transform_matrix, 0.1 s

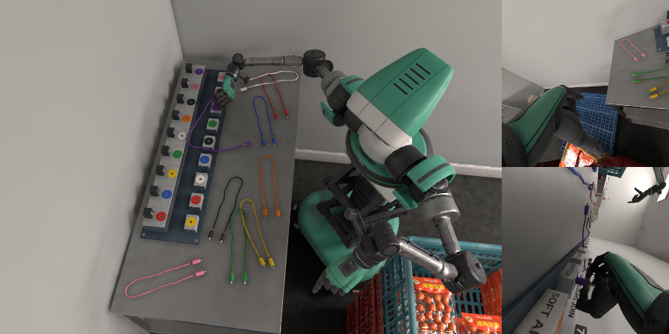R 429 -610 56, 89 -8 -45, 14 99 10, 12, tips 17 28 106, 17 66 107, 6 44 70, -10 41 63, -22 40 56. L 519 310 316, 0 0 -100, -100 0 0, 72, tips 15 12 123, 16 -105 124, 6 -43 74, -10 -40 66, -22 -39 60. Base. Camera 846 467 1412, -25 -45 -86, -86 51 -2
right matrix: -0.435 0.139 0.889 0.429 0.150 0.985 -0.081 -0.610 -0.888 0.098 -0.450 0.056; gripper: 0.012; thumb: 0.017 0.028 0.106; index: 0.017 0.066 0.107; middle: 0.006 0.044 0.070; ring: -0.010 0.041 0.063; little: -0.022 0.040 0.056
left matrix: 0.000 -1.000 -0.001 0.519 -1.000 0.000 0.000 0.310 0.000 0.001 -1.000 0.316; gripper: 0.072; thumb: 0.015 0.012 0.123; index: 0.016 -0.105 0.124; middle: 0.006 -0.043 0.074; ring: -0.010 -0.040 0.066; little: -0.022 -0.039 0.060
base: 0.000 0.000 0.000

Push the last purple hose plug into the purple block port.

right matrix: -0.439 0.139 0.888 0.427 0.148 0.986 -0.082 -0.609 -0.886 0.095 -0.453 0.058; middle: 0.006 0.044 0.073; ring: -0.010 0.041 0.064; little: -0.022 0.040 0.058
left matrix: 0.001 -1.000 -0.001 0.519 -1.000 -0.001 0.000 0.310 0.000 0.001 -1.000 0.316; index: 0.016 -0.106 0.124; ring: -0.010 -0.040 0.067; little: -0.021 -0.039 0.060
